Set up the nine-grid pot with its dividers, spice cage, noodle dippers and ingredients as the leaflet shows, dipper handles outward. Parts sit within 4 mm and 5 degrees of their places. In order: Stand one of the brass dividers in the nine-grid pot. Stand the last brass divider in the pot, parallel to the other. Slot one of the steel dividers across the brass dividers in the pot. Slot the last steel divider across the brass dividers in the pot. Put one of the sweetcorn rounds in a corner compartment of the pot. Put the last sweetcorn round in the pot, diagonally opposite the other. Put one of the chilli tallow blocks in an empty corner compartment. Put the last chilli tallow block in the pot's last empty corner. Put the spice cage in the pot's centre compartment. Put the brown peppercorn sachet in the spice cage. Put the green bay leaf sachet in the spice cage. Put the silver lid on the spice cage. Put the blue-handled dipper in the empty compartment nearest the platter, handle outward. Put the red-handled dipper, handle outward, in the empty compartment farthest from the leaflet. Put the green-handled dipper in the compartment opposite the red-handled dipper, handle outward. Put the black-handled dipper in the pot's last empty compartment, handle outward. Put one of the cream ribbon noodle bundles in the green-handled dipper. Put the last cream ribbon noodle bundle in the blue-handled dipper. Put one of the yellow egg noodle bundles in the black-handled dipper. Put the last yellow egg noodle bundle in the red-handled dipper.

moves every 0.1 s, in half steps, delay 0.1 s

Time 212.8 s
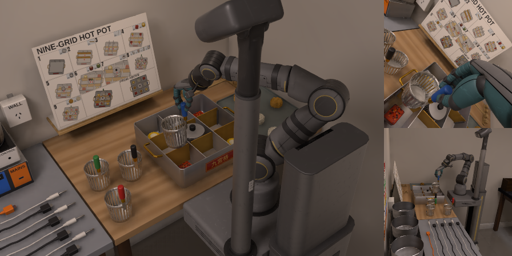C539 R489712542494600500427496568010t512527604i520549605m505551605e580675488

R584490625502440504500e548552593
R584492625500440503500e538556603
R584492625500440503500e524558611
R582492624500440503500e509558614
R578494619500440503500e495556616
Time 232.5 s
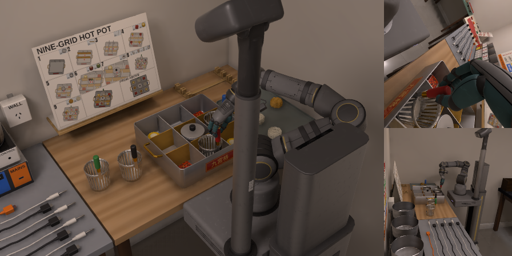C539 R511740539483597518420497440010t513526604i520550605m505547606e597698497

R496512505
R498510503t500508498i499495499m500496498
R499508502t500503499i500498499m500499499
Rt500499500i500501500m500501500
Rt500499500i500502500m500502500
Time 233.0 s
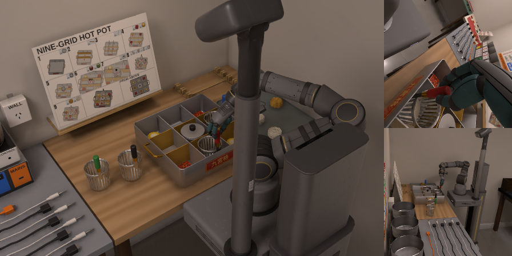C539 R511742539483597518419497441012t513525604i521551605m505548606e597698498

Rt500498500i500502500m500502500
Rt500498500i500503500m500503500
Rt500494500i500505500m500507500
Rt500494500i500506500m500510500
Rt500497500
hold
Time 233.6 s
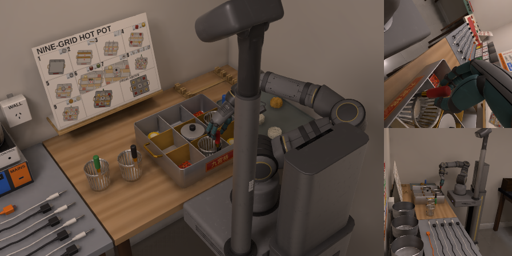C539 R511742539483597518419497441025t512519604i520557605m505556606e597698497

hold
hold
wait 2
R499478502
R499456502
R499424502
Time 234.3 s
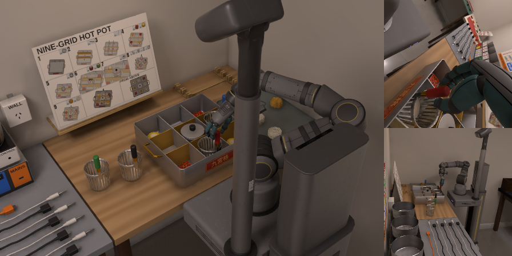C539 R511739539483597518419497441027t512519604i521559605m505559606e597697497

R499404502
R499390502
R497390500
R497406500
R497428500e490486513
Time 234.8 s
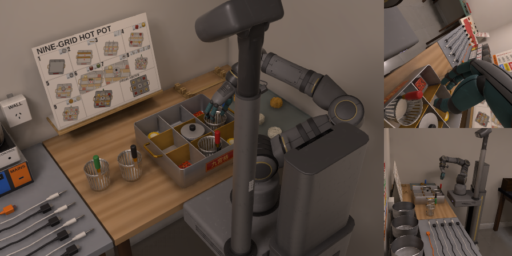C539 R511719539483597518419497441027t512519604i521559605m505559606e594693498

R499456502
hold
hold
hold
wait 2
R499496504500504500500
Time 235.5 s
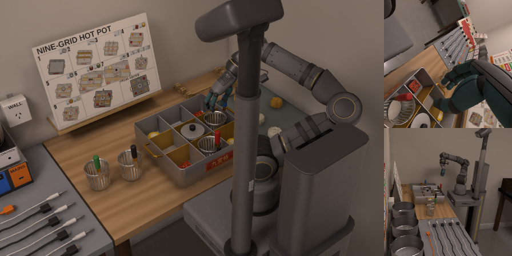C539 R511714539483597518419497441027t512519604i521559605m505559606e594692499

R497486510501514496500
R496472519502532494500
R493456530503550490500e468446453
R486440539503568490500e450428437
R474428545504582488500e428414429
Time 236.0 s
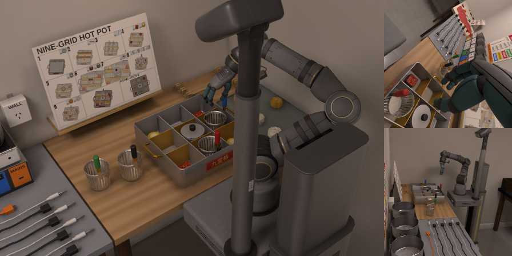C539 R511708543492597522408501461027t512519604i521559605m505559606e590685493

R458424553504592491500e407408428
R440428560505598494500e385406434
R421440568504600498500e366410449
R404460578500596503500e354420471
R392484587497592508500e350434497
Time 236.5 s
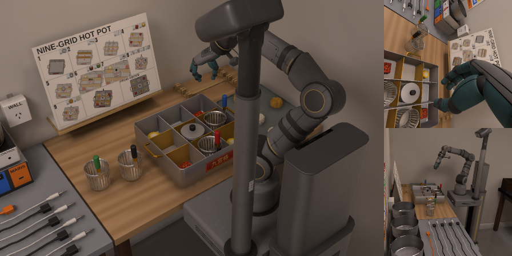C539 R500694555512597522403506525027t512519604i520559605m505559606e567667482

R389510594492584514500e353450522
R393532600488576519500e366464542
R402548597485566524500e385478556
R417556590484558525500e407488560
R436556579485548524500
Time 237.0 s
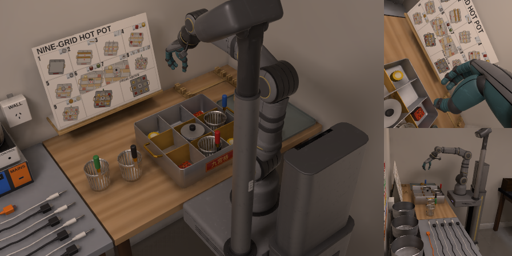C539 R479700573509599507429502570027t512519604i520559605m505560606e540659490

R453548562487536520500
R470534543492524514500
R485518524496512509500
hold
hold
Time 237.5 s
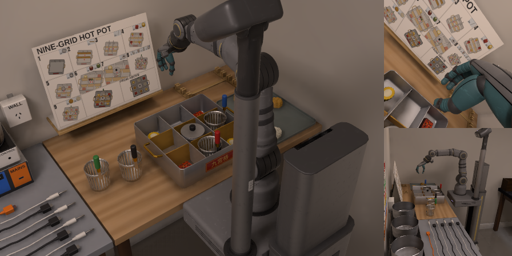C539 R472706581500600500442500581027t512519604i520559605m505560606e534659497

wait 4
R502500501
hold
hold
R486506482500490500500t500497500i499504500m501503500
R469514462500480500500
R446524435500464500500i500503500
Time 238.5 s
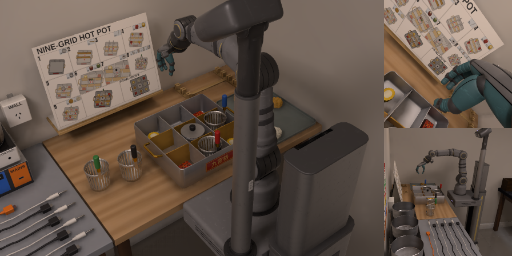C539 R471707579500600500438500579031t512518604i520562605m506561606e534659496

R431532416500452500500i500501500
R418536403500444500500
R414538398500442500500
R412538394500442500500
R414540395497440500500
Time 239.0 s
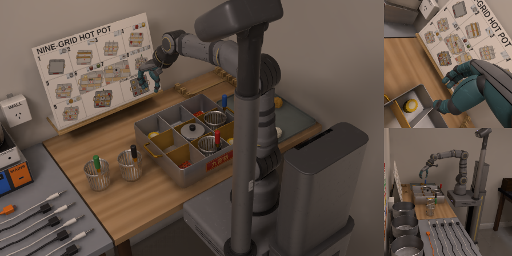C539 R455714560500600501415500552033t512516604i520563605m506562606e534659494

R414538395499440502500
R414538395499440502500
R412538394500440500500
R412538394500440500500
R414540395500440500500
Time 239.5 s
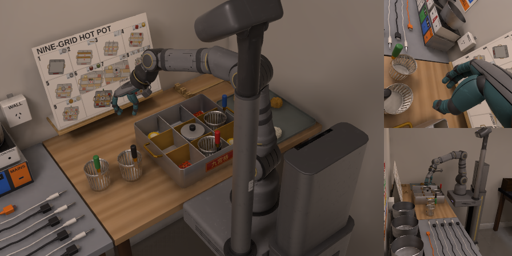C539 R438722539501600501401500513033t512516604i520563605m506562606e529660497

R414538395497442500500
R415538396497442500500
R419536402499444502500
R432530417499452502500
R448524436499464502500
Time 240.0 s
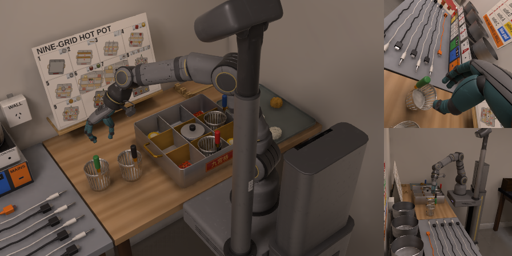C539 R421729519501600501403501474033t512516604i520563605m506562606e517663503

R469514462499478502500
hold
hold
hold
hold
R506514505
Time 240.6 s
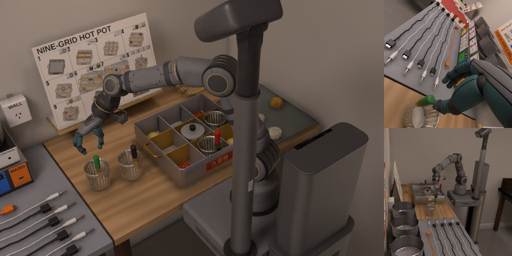C539 R417731514500600500406500465033t512516604i520563605m506562606e513665504

R510532507
R511550508
R508556506t500503500i500497500m500496500
R505552504t500505500i500495500m500494500
R503540502t500505500
